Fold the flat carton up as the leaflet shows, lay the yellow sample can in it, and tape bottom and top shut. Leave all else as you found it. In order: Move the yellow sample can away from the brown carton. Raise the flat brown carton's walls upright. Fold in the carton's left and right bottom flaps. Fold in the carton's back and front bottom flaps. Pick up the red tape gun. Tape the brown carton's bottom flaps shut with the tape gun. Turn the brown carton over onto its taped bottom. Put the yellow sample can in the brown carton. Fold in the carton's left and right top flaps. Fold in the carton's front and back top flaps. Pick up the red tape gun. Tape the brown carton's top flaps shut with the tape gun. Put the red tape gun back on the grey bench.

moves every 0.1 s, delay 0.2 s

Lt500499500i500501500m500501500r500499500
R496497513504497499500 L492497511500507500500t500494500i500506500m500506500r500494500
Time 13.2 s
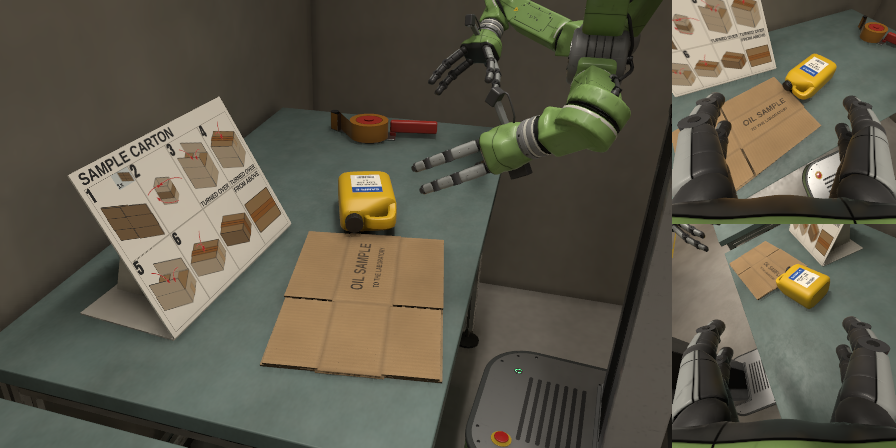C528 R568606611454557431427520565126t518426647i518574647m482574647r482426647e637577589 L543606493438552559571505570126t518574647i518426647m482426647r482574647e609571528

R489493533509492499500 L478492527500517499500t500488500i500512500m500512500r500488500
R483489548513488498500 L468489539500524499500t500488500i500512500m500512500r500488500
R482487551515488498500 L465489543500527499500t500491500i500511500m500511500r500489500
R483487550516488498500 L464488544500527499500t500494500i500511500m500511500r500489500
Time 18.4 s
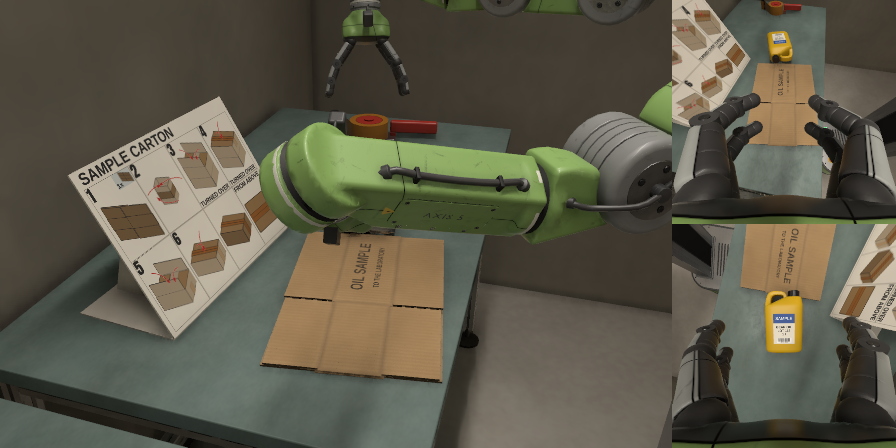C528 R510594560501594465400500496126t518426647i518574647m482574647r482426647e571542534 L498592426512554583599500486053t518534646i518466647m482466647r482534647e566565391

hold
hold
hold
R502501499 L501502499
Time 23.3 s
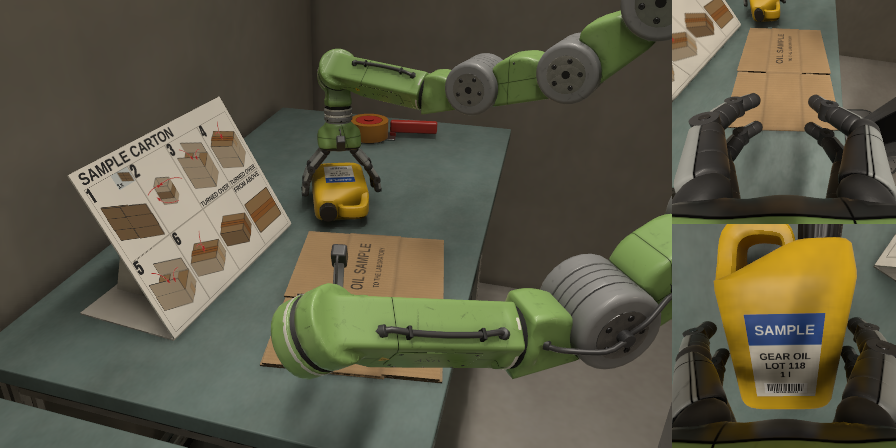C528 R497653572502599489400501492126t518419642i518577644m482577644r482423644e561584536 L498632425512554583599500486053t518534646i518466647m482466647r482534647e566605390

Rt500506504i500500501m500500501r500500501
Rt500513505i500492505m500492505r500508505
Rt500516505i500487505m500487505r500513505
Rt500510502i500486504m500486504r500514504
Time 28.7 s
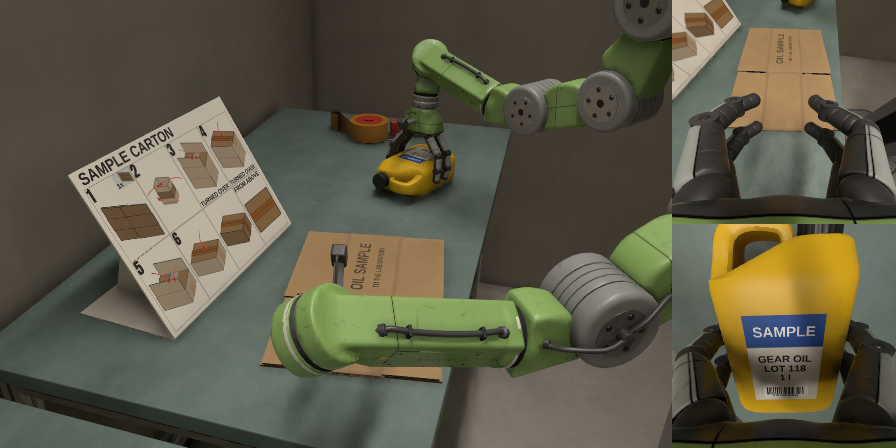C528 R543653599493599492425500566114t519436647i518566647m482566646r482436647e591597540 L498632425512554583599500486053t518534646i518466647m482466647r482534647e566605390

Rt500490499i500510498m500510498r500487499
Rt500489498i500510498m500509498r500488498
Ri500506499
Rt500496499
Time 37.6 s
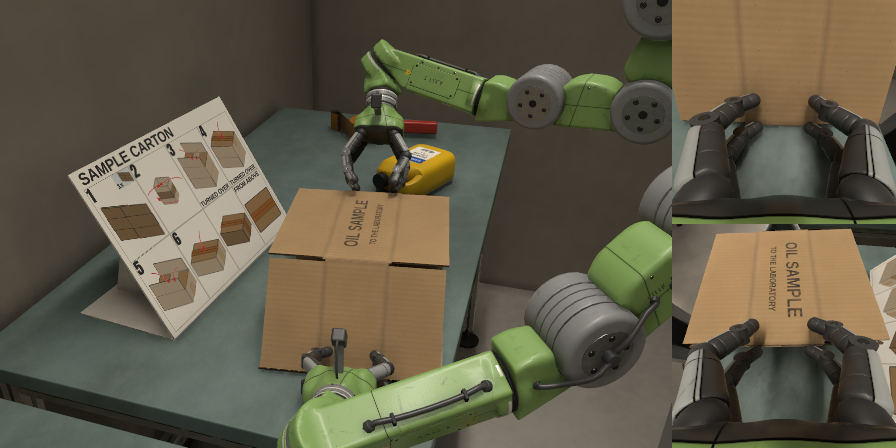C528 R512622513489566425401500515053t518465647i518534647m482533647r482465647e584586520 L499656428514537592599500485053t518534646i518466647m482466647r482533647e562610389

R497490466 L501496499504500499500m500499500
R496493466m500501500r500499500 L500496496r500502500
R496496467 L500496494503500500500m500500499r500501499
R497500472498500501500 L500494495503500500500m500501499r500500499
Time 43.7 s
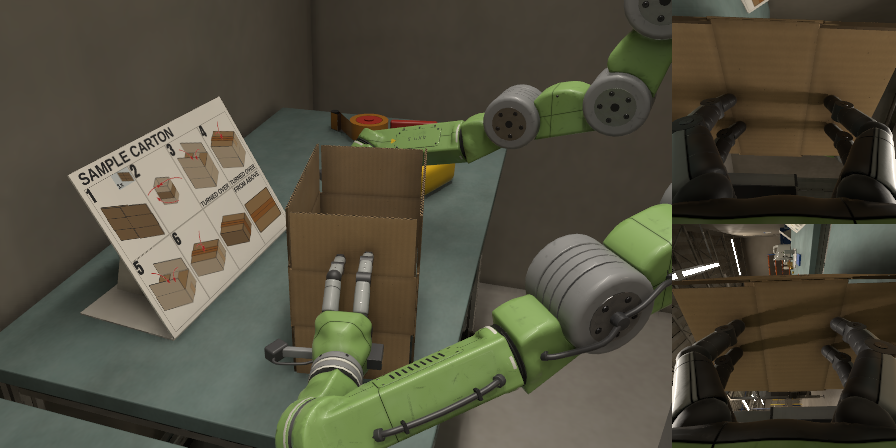C528 R504625495485501401500600501096t518449647i518560645m482556646r482439646e576595522 L501625427515501599500400501098t519552647i518438645m482445646r482560645e560596386

R501497497t500493500i500501501m500510499r500497501 L502496502t500510500i500501501m500493501r500501501
R501496497t500497500m500498501 L502496502i500501501m500495500r500500501
R501495497t500495500i500504501m500497501r500493500 L501495502t499510498i500497501m500492499r500505500
R501495498t500497500m500494501 L501495502t499506499i500500501m500495499r500502500
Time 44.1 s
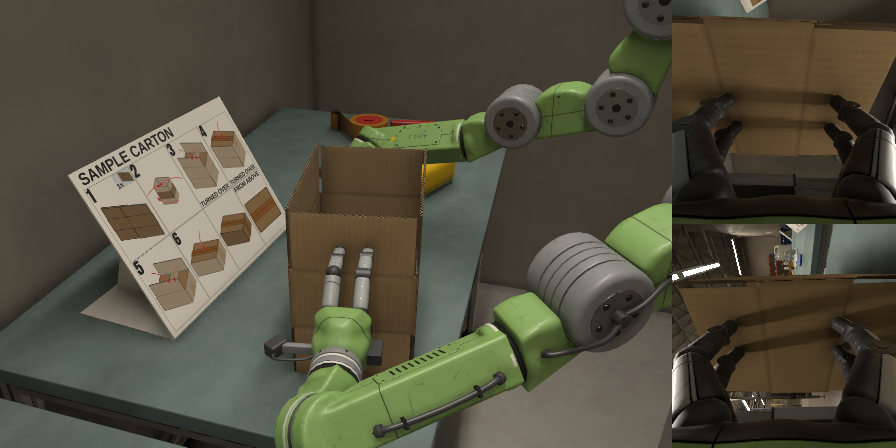C528 R504624495485501401500600501105t518440647i518561646m482569645r482441647e576595522 L501624427515501599499400501106t519560647i518438646m482439647r482560646e560596386

R501496498t500494500i500505501m500499501r500491499 L501495502t500506499i500496501m500492499r500507500
R501496498m500500501r500492499 L502496502t500500501m500494500r500506500
Ri500503501r500497500 Lm500495500r500506500
Ri500502500r500501500 Lm500502501r500501500
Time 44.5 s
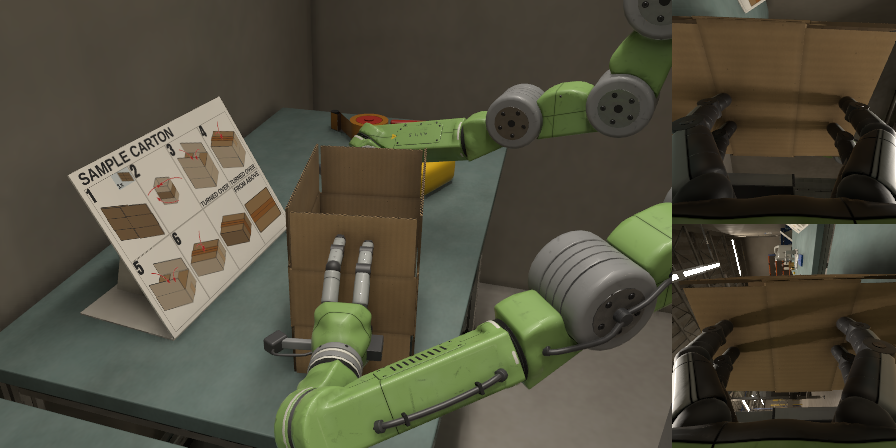C528 R504622495485501401500600501116t518435647i518567646m482567646r482434647e577595522 L500622427515501599500400501121t518569645i518433646m482432646r482564647e561595386

Rr500503500 Li500501502m500504501r500499500
Ri500500499 Lt500499500i500502501m500505500
R501500497500499500500m500498501r500501500 L501499502500500500500t500497501i500504502m500504502r500497501
R501499495505500499500t500504501i500496502m500494502r500506502 L502499505495500501500t500492502i500513502m500511503r500489503
R501498492510500498500t500511502i500486504m500484503r500516503 L502498509490500502500t500484503i500525504m500522505r500477504
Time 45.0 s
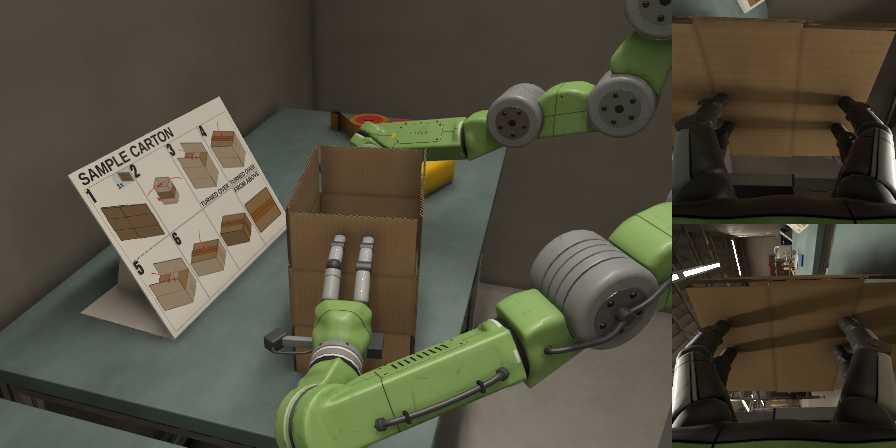C528 R504622495485501401500600501122t518432647i518570647m482569646r482432646e577595522 L501621427515501599500400501121t518568646i518431647m482431646r482568647e561595386

R501499490513500498500t500523503i500467504m500466503r500534503 L503499510488500502500t500473502i500542502m500541503r500459502
R500501489514500498500t500536501i500447500m500446499r500553499 L503501511487500502500t500464500i500555496m500554497r500446496
R499502487514500498500t500535499i500445496m500443495r500554495 L503502512486501502500t500469497i500550492m500549493r500451492
R499502485513499498500t500526496i500452492m500448492r500547491 L503503515487501502500t500476495i500544489m500539489r500460489
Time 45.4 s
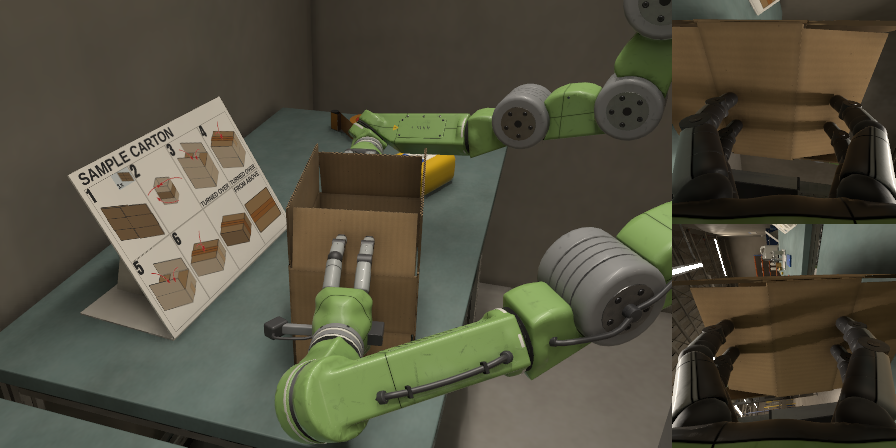C528 R504622494485514402502599514108t518440648i518564649m482564647r482438648e579594519 L501622429514514598502401514096t518555649i518444649m482444650r482555649e564595388

R499505482512499498500t500512496i500470492m500463491r500532491 L504506518488501502500t500485495i500534486m500526487r500468486
R499506481511500498500t500511496i500478492m500472492r500525492 L504507519488501502500t500487494i500522491m500513492r500476490
R499508481511500497500t500502500i500496500m500494500r500506499 L504508519488501501500t500497498i500509497m500499499r500489495
R499510481511500497500t500507500i500490504m500490502r500512503 L504511518488502501500t500499500i500502501m500491504r500495499
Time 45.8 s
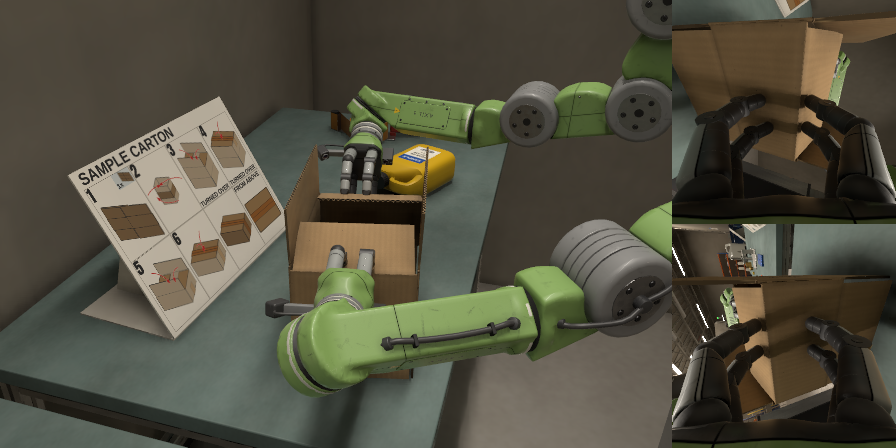C528 R504623493486537408505593536046t518469647i518531648m482536648r482467648e581592517 L501622429513535593505406535040t518529647i518473646m482482644r482529647e567594390

R499514482511500497500t500509499i500492505m500492503r500510504 L504515517488502501500t500510503i500489504m500480506r500509503
R499517482511500496500t500511498i500490504m500490502r500512503 L504517517488502501500t500507502i500491503m500482506r500506503
R499519481510499496500t500508498i500492501m500492499r500512500 L503518518489501500500t500512502i500484504m500474506r500511503
R497519481510498496500t500505499i500495500m500497499r500509499 L501514515489501499500t500514501i500481502m500477501r500512501
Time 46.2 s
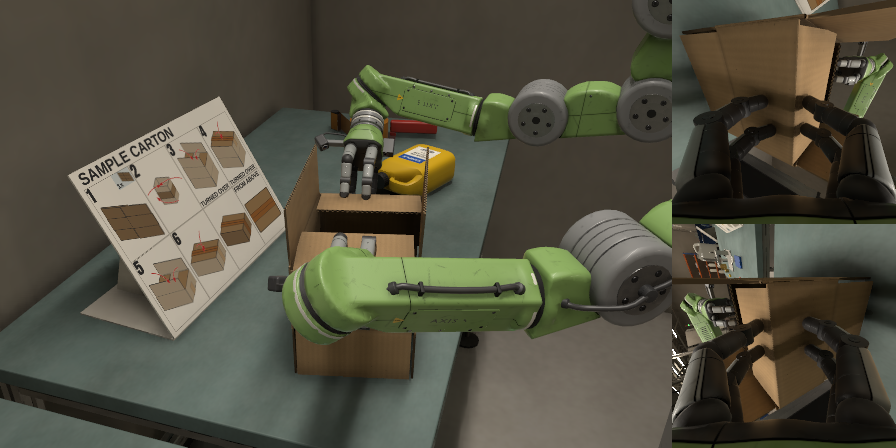C528 R503622492485553416506585552041t518472646i518529650m482533649r482467649e582591514 L501622431511552585508415551038t518529645i518475644m482482641r482530644e568593393

R488516486510499496500t500499501i500502499m500505499r500501498 L501511509488501499500t500519501i500479501m500474499r500518501
R480510493512499496500t500492503i500509498m500514500r500492498 L499505502487501501500t501523499i500478499m500473497r500522499
R485505499514500497500t500488505i500516498m500522500r500484499 L500502498486501502500t501520498i500480498r500520498
R495501503516500497500t500471504i500523496m500525499r500477497e495497497 L501499497484501502500t501514497i500494499m500498500r500514498e502489507
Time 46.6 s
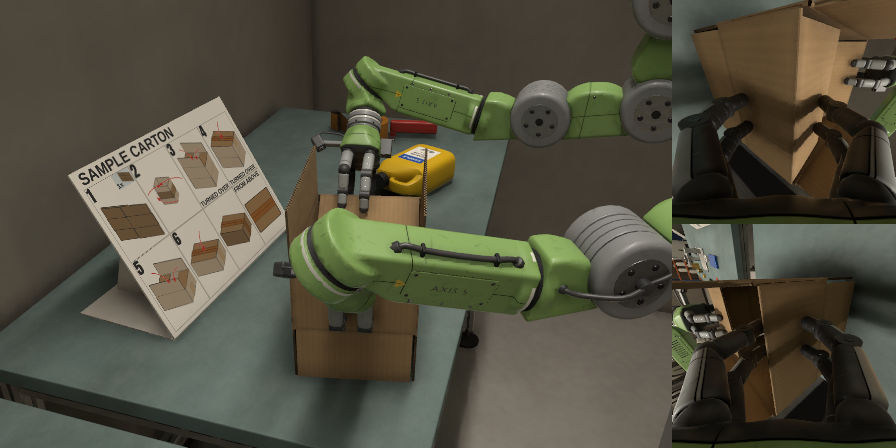C528 R501625490488566426509575565039t518472646i518527651m482529648r482472650e581590511 L502625434511566575509425565082t518548647i518450646m482450647r482548647e571593396

R502501505518500498500t500467499r500474495 L502500497482500503500t500506498i500505500m500508501r500506499
R503503506519500498500t500469495i500514497m500510498r500473494 L502503496481500503500t500492501i500506502m500507502r500499501
R503507507520500497500t500481495i500511499r500480495 L501508494480500503500t499480503i500511503m500511503r500484504
R502509508520500497500t500495498i500507500m500501499 L499510492480500503500t499479503r500482504
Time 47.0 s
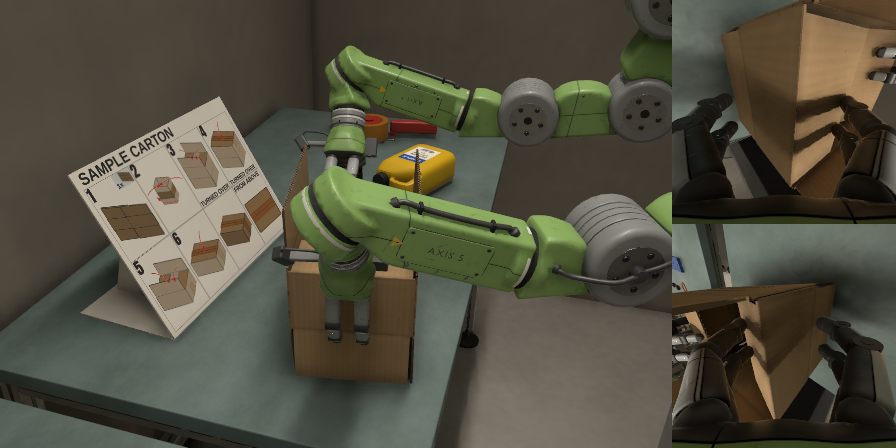C528 R497627490492581442512559580087t518444651i518547648m482554648r482448647e577589508 L501626432509581558512441580117t519569644i518437646m482437646r482569645e572590399

R501509510519500498500t500508500i500503500r500502501 L498510489481500502500
R502507512517500498500t500521502i500487501m500491501r500522506 L498507486483500502500
R503505512515500498500t500519502r500525506 L499504486485500502500
R503502510513500498500r500522505 L500502489488500502500
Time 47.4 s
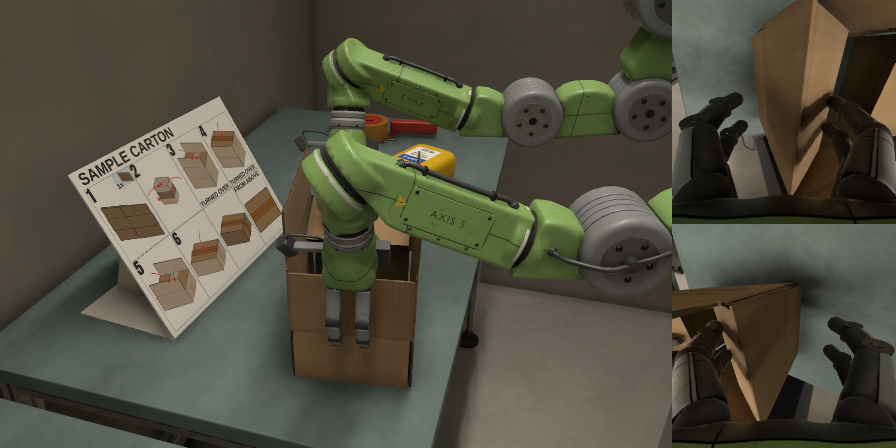C528 R498630495495594466514535593115t518426645i518557647m482557647r482428642e576588504 L501630429506594534514466593092t518554647i518446648m482447648r482555648e572590402

R502500507508500499500i500493499m500495500r500516502 L501500494492500502500t500494500i500501500m500501500
R501499502t500506500i500494499m500494500r500514501 L501499499497500501500t500493500m500502500r500498500
R499495492496500501500t500508500i500492499m500492499r500515500 L502495507504500499500r500497500
R498488485491500502500t500511500i500489499m500489499r500519500 L503489514510500498500i500501500
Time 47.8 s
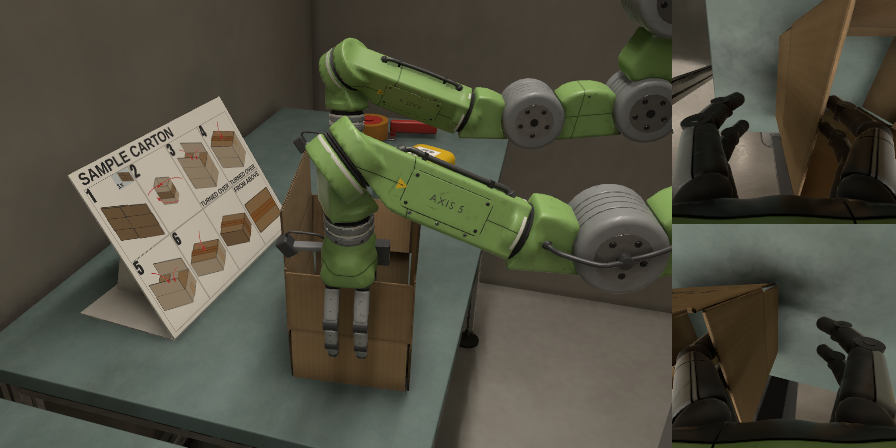C528 R499632499498598482514518597083t518444647i518544647m482549648r482444647e575587502 L500631424503598518515482597090t518554647i518447649m482448649r482553648e572590404

R498477484486500502500t500499499i500513500m500508499r500498499 L503478516514500498500t500506500i500495498m500494498r500505498
R500468488484500502500t500491499i500520500m500516499r500487499 L503469512516500498500t500509499
R501463500484500503500r500483499 L502463500516500498500
R503465511485500502500r500491500 L500465489514500498500
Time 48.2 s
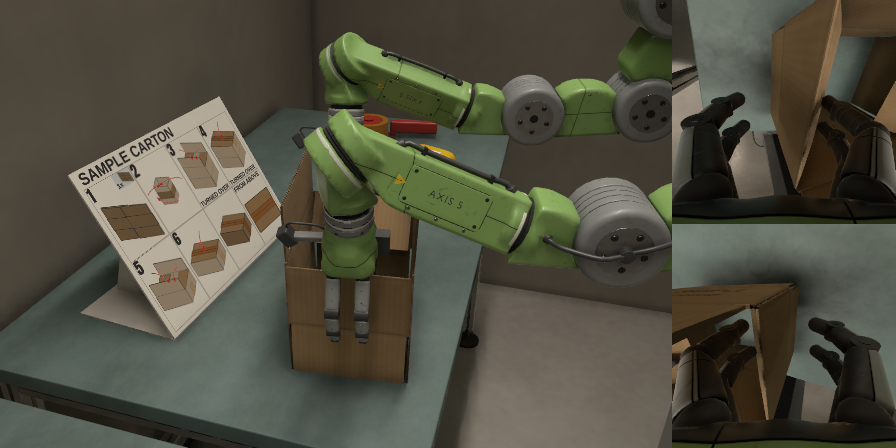C528 R498627494496596472514528595067t518453647i518536646m482541647r482457647e575585503 L501627429505596528514471595086t518550647i518448648m482449648r482552648e572587403

R502477510490500501500m500503500r500498500 L499478489509500499500t501500500
R501491504 L500492495t500499501
Rr500501500
hold
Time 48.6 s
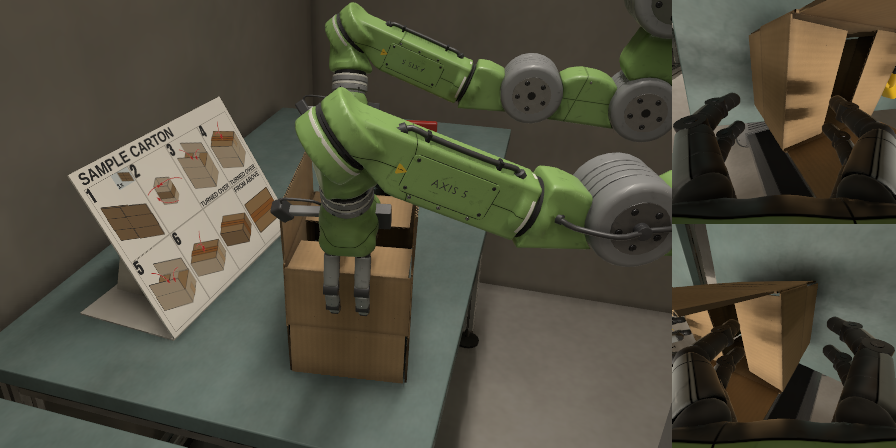C528 R498614496493589454513546588097t518443646i518556646m482557646r482442646e575578508 L501614427507589546513454588099t518558646i518443647m482443647r482557646e571579399

Re502493499
hold
L501499501
L501500502
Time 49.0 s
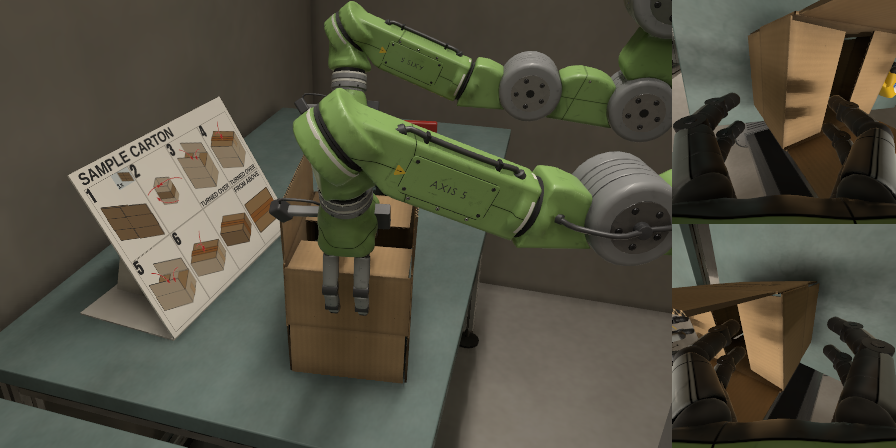C528 R498614496493588454513547587097t518443646i518557646m482557647r482442646e576577508 L501613427507588546513453587098t518557647i518443647m482443647r482557646e571578399

hold
hold
hold
R505479496501497505500t500501500i500498500m500498500r500502500 L490475503501510505500i500501500m500501500r500498500
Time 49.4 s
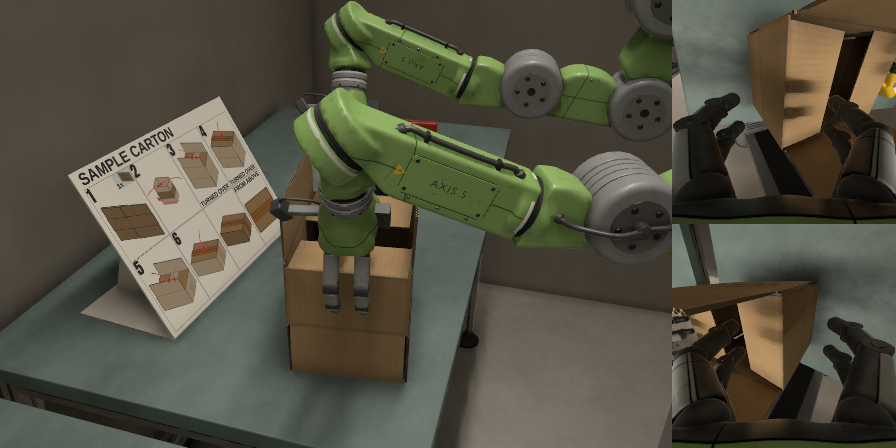C528 R498614496494588454513547587097t518443646i518557646m482557647r482442646e576576508 L501614428507588546513453587098t518557647i518443647m482443647r482557646e571579399

R510459492503494511500t500510501i500485501m500486501r500515501 L479452507502519510500t500490500i500514501m500514501r500485501
R512453489504492514500t500502500i500497500m500498500r500503500e514495493 L474444510502524513500t500498499i500502500m500502500r500497500
R514459488504491515500t500508501i500488501m500488501r500512501e513504493 L474450513502524513500t500493500i500511501m500511501r500489501
R516468486505489517500t500498500i500505500m500504500r500496500 L473458518502525514500t500502500i500496500m500496500r500505500
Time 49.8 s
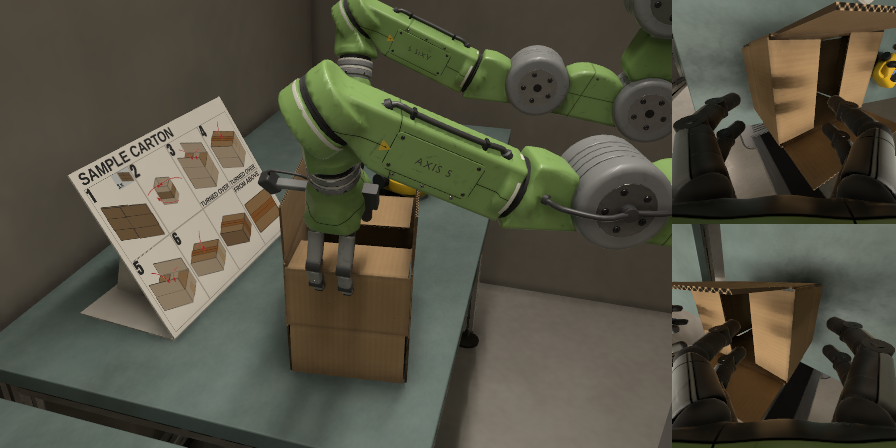C528 R500605494488589455506546589092t518445647i518553647m482554647r482445647e579574507 L496604429507588546528454584094t518555647i518445647m482446647r482554647e565572400

R518476485505488519500t500498500 L472467523502526514500
R520483483506486522500i500507499m500506499 L473476529502527515500i500495499m500495499
R521488482506485524500e515514495 L473483533503528516500e468491516
R522490481506485524500 L473491537503528516500
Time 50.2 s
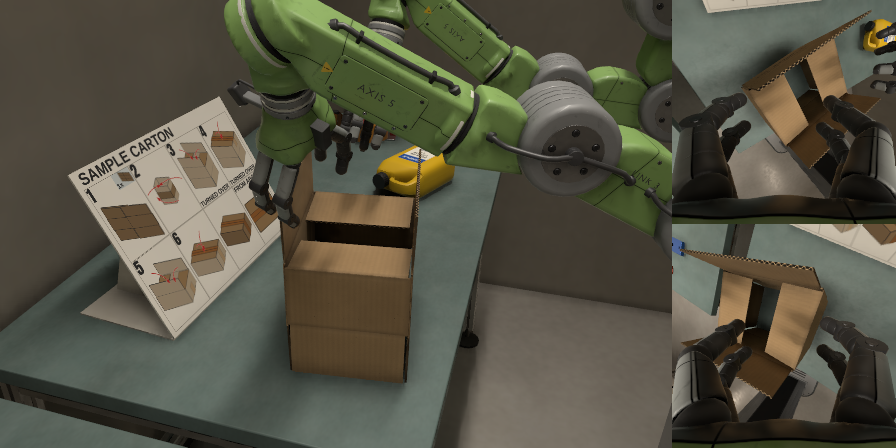C528 R505592489472587459482537591086t518448647i518550647m482550647r482449647e587578503 L484586436508588546565460565088t518552647i518449647m482449647r482551647e551559403

R523491481506486524500 L473496539503527516500
R525491479506487521500 L473501541503527516500
R527493476506489517500 L473504541503527517500
R532495471506493510500 L475507539502525516500e480491522
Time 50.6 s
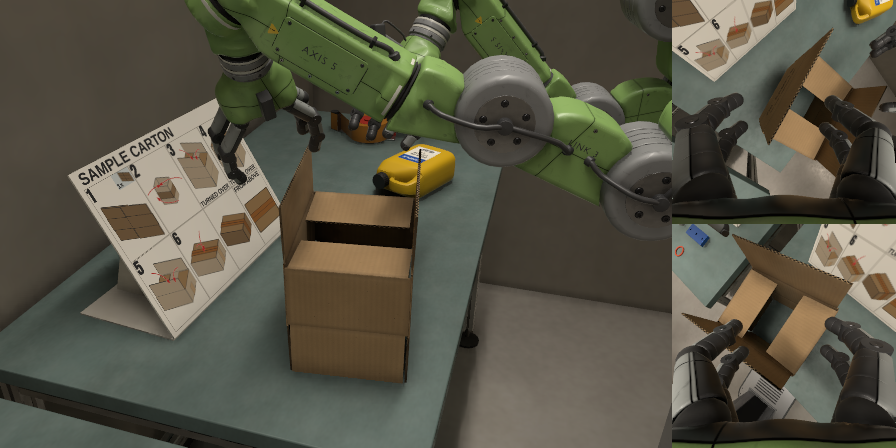C528 R513587481452578460454517587091t518446647i518554646m482553647r482447647e600590500 L472581452509588546592475530091t518553647i518447647m482447647r482553647e537555411

R538497466506496503500 L479511535502522514500
R543498461505500497500 L487520524502515510500
R545500459504502494500 L494529512502508507500
R543503460504503493500 L499533503
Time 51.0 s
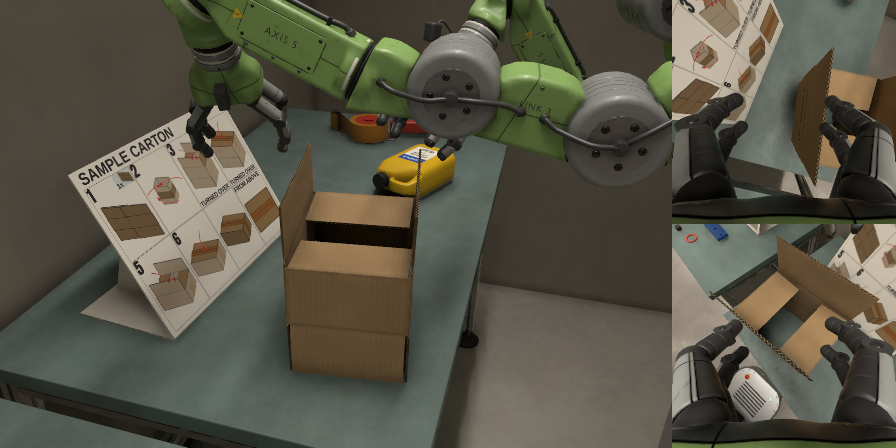C528 R526584469443573461444500583091t518446647i518554646m482553647r482447647e612597497 L462584468509589545600494492091t518553647i518447647m482447646r482553647e528550420

R538509465504503494500 L501532500
R525521476 L502523499
R512533487499500500500 L502514500
R503542496498500502500 L501506500
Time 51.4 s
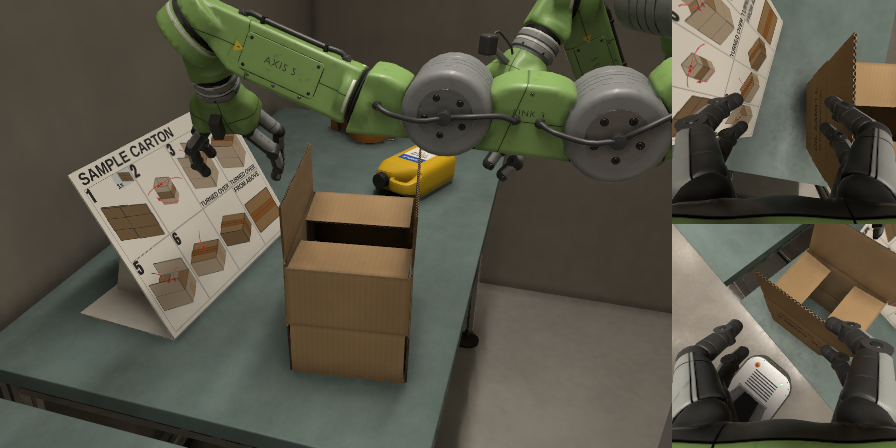C528 R543586454448579468447499585091t518446647i518554646m482553647r482447647e620594498 L460596471508588546599499485091t518553647i518447647m482447646r482553647e528558422

R499546499497500503500
R496546501497500504500
R494543501498500504500 L503500499
R490538502 L510504498
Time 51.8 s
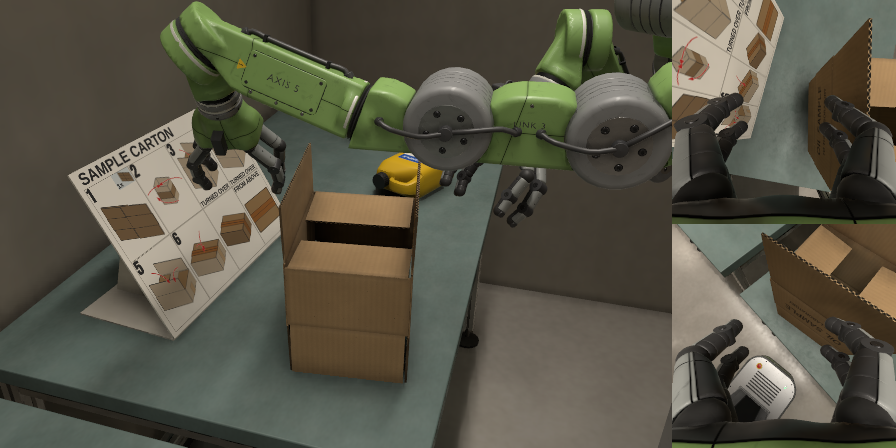C528 R545602450446577467448500585091t518446647i518554646m482553647r482447647e627605503 L460600472507588546599500485091t518553647i518447647m482447646r482553647e528561422

R487532502 L518507497
R490519501 L521503496
Re495515495 L521497496
Re495513496 L522496497
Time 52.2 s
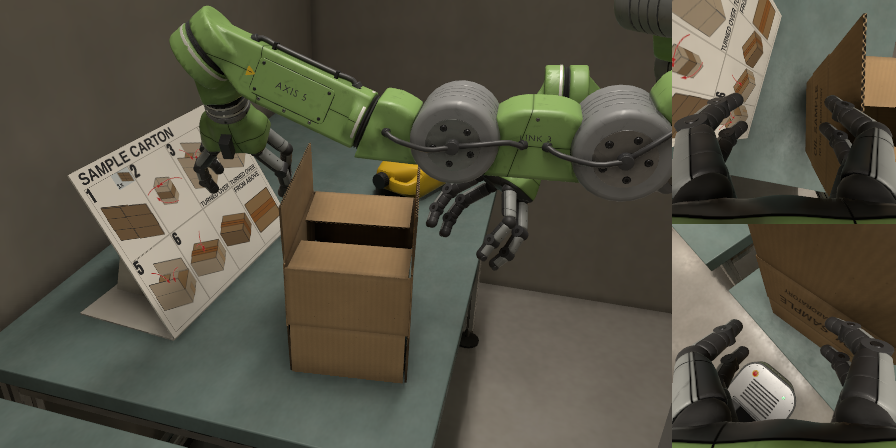C528 R541619451443575466448500585091t518446647i518554646m482553647r482447647e634611506 L463602471507588547599500486091t518553647i518447647m482447646r482553647e531566421

Re495511497 L523499497r500502499
Re496508497 L522504497
Ri500504500e496508496 L521508498r500507499
R499499499i500506500e496508496 L520512498r500509499
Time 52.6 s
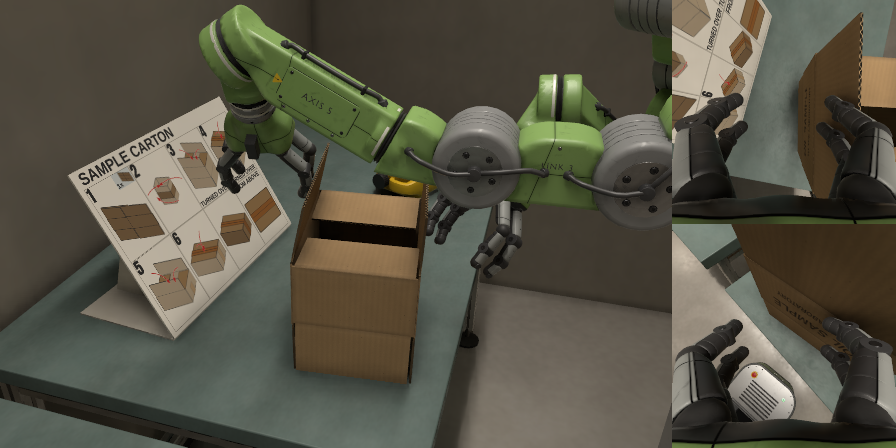C528 R540621451443575466448500586088t518446647i518550646m482553647r482447647e633612506 L472601469506588547599501486091t518553647i518447647m482447646r482548648e537573420

Ri500507500e496507497 L519514498r500511499
Ri500508500e496508496 L516517498r500517498
Ri500509500e497506496 L514520498r500521498
Ri500510500e497505497 L510521499r500523498
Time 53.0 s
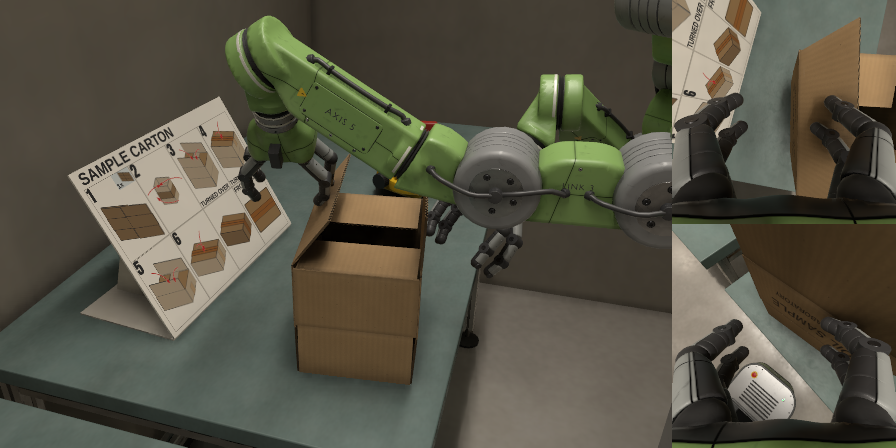C528 R540621451443575466448500586087t518446647i518549647m482553647r482447647e633613506 L479604468506588547599501485090t518553647i518447647m482447646r482541647e543579419

Ri500511500e497505498 L507519499r500526498
Re498504497 L500502500r500527498
Ri500511499 L491484501r500519497
Re498499499 L480474503r500509498e479477505
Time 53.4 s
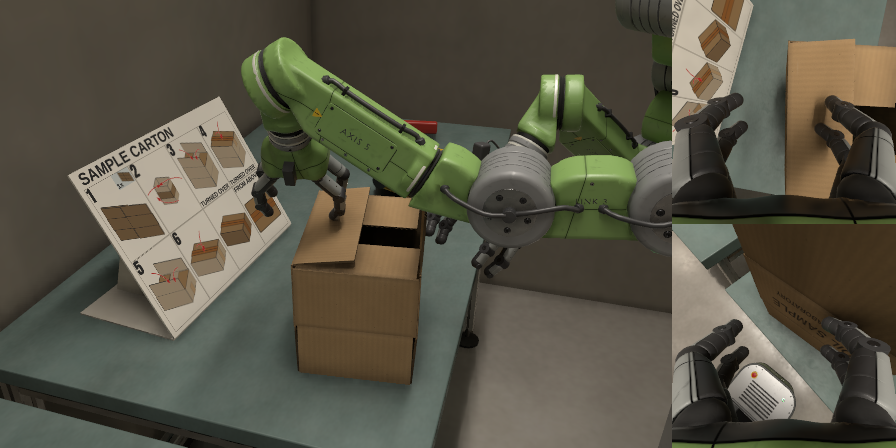C528 R540620451443575466448500586088t518446647i518551647m482553647r482447647e633613506 L483610468507588546599500485091t518553647i518447647m482447646r482552646e547584418

R502496500e499498499 L471478504r500503500e473474506
R509483499i500502499 L463492505r500497501
R516469497i500499500 L461507506500500501500r500492502
R514468497i500494500e491496497 L474523503r500487502e485487503
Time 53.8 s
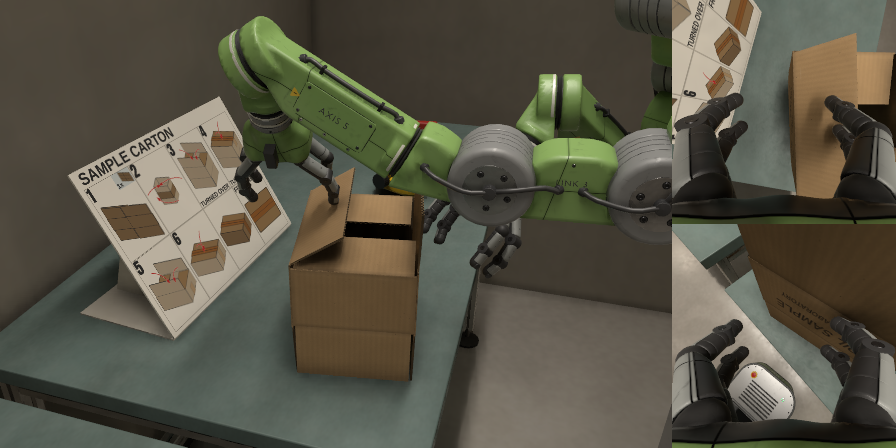C528 R540620451443575466448500585098t518446647i518560647m482553647r482447647e632613505 L475603469508588546599499485091t518553647i518447647m482447646r482569643e539576420

R509473498i500494501e489497494 L491533500r500488502
R507476498i500495500e490495494 L503537499r500491501
R504478499500500500500i500497500e490493493 L506531499
R494487501e494495495 L505518499e505521499
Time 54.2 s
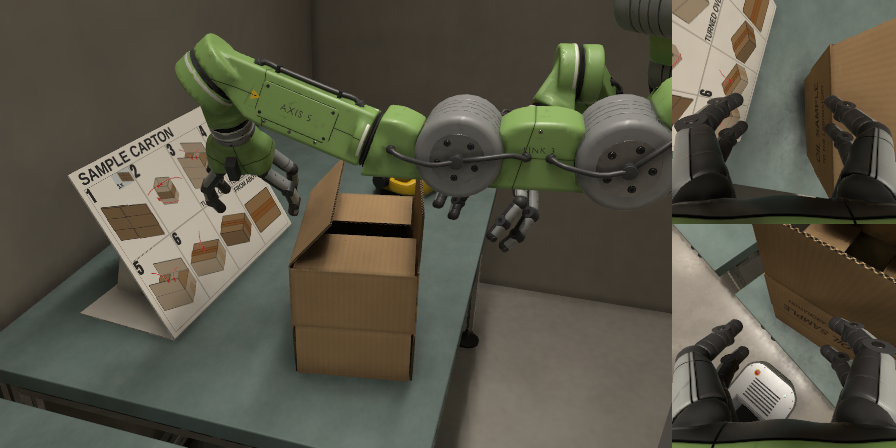C528 R544608451443575466448500585094t518446647i518557646m482553647r482447647e630611505 L464611471509588546599498485091t518553647i518447647m482447646r482558646e532570421

R483497502e487500489 Le501512500
R478500503 L501500500
R478498502
R479500501500500500500
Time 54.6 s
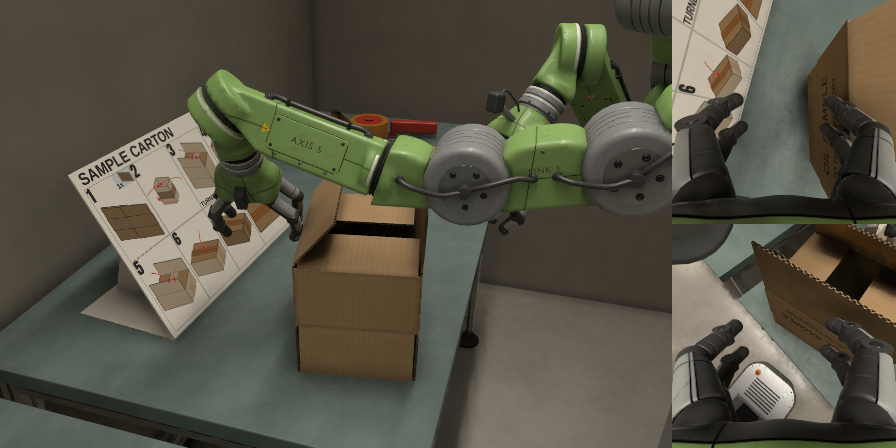C528 R542603451443575466448500585092t518446647i518554646m482553647r482447647e625609501 L466620471507588546599500485091t518553647i518447647m482447646r482553646e534578420

R477503499501500498500
R475505497502500497500i500504501 Lr500505500
R474507496503499496500i500507501 Lr500509500
R476510496503499496500i500510500 Lr500512499
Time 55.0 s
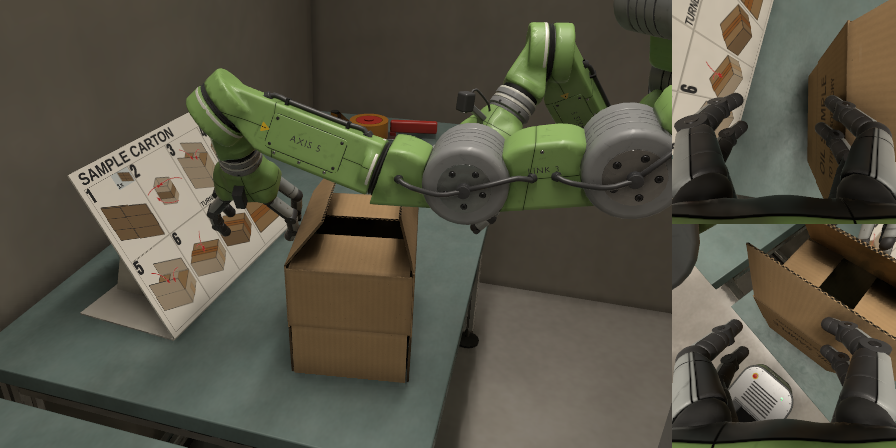C528 R532603452444576466448500586086t518446647i518548646m482553647r482447647e618608497 L465619470507588546599500485091t518553647i518447647m482447646r482547647e534577420

R479512496503500495500i500511500 Lr500513498
R484513497502500496500i500510499m500505500 Lr500514498
R489515498501499497500i500502500m500508501 Lr500515497
R493517498501499497500i500497500m500510501 Lr500517497
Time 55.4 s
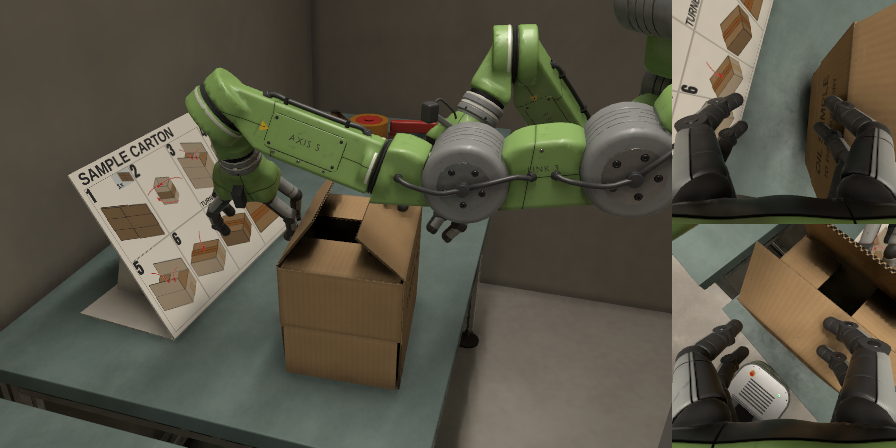C528 R523606450449581470449499586092t518446647i518554647m482548646r482447647e608606493 L465619471507588546599500484091t518553647i518447647m482447646r482546648e534577420

R495515499m500511501 Lr500516497
R498510499m500511501 Lr500514497
R500506500499499500500m500509500
hold
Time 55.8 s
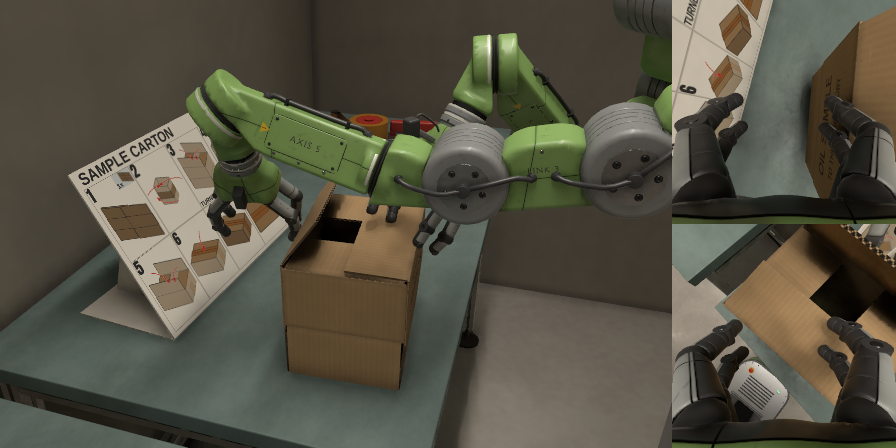C528 R519611450452583472449499586093t518446647i518555647m482552647r482447647e605606492 L466620471507588546599500485091t518553647i518447647m482447646r482555647e534578420

hold
Lr500509497
R502500501498499500500 L501495500r500508498
R505481502496499504500 L499480500
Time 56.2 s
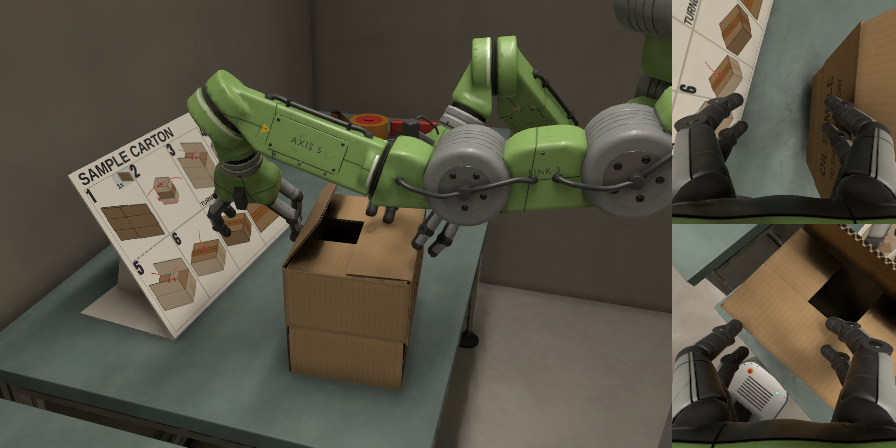C528 R519611450452583472448499586092t518446647i518554647m482554647r482447647e605606492 L466620470507588546599500485091t518553647i518447647m482447646r482556647e534578420

R508461505493500508500 L498463501r500505499
R508453510493501509500m500501500 L497454501r500498500
R505455517494502509500t500496500i500504500m500504499r500495500 L498455500500499500500r500492501
R498463528496503507500t500491500i500508500m500504500r500491500 L500458494501497500500r500492502
